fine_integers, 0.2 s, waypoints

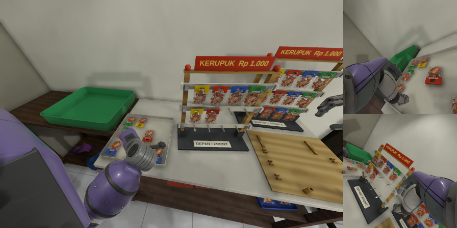R 615 -242 1043, 23 36 -91, 48 77 42, 30, tips 15 24 124, 21 69 125, 3 69 125, -12 70 121. L 369 361 823, 14 39 -91, -38 -83 -41, 56, tips 15 -11 124, 24 -83 126, 6 -82 125, -10 -40 66. Base. Head 29 40. Camera 175 42 1271, 67 37 -64, 49 -87 0
61548,-24186,104323,8098,28394,6283,3007,1466,2429,12396,2100,6924,12511,346,6948,12527,-1229,6976,12142,36947,36115,82292,-26568,5670,-815,5643,1502,-1106,12421,2368,-8271,12575,634,-8227,12546,-1002,-4041,6563,0,0,0,5109,6999

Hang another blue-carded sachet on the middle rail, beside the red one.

61565,-24186,104283,7997,28463,6223,3080,1460,2352,12397,2101,7091,12491,348,6963,12533,-1281,6969,12197,32161,44573,80255,-29949,-748,-2055,5574,1509,-1087,12420,2362,-8192,12478,628,-8155,12548,-1004,-4030,6486,23,-38,-1,5271,6954
